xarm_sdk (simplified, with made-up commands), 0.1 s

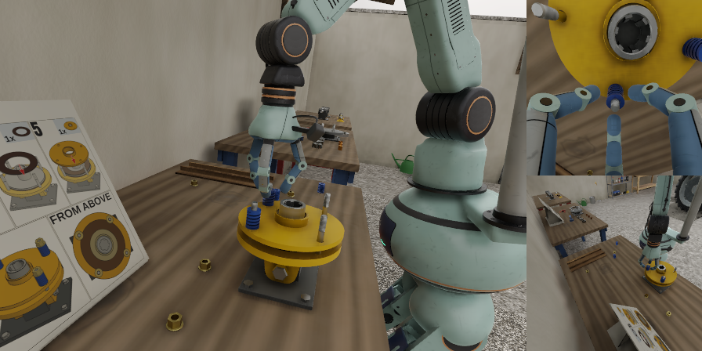R 331 259 962, -3 0 -100, 89 45 -2, 38, tips 0 -27 146, 23 13 146, -24 13 146. Base. Camera 230 812 1145, 20 -94 -28, -97 -24 11
arm.set_servo_cartesian([330.9, 259.4, 962.5, -178.6, -0.9, 116.8])
arm.set_gripper_position(227)
arm.move_thumb(0.0, -27.0, 146.2)
arm.move_index(23.4, 13.4, 146.1)
arm.move_middle(-23.5, 13.2, 146.1)
base.move(0.0, 0.0, 0.0)

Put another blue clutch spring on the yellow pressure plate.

arm.set_servo_cartesian([333.1, 245.6, 993.5, -180.2, -0.9, 113.8])
arm.move_thumb(0.0, -27.4, 146.2)
arm.move_index(23.5, 13.5, 146.9)
arm.move_middle(-23.0, 12.8, 146.3)
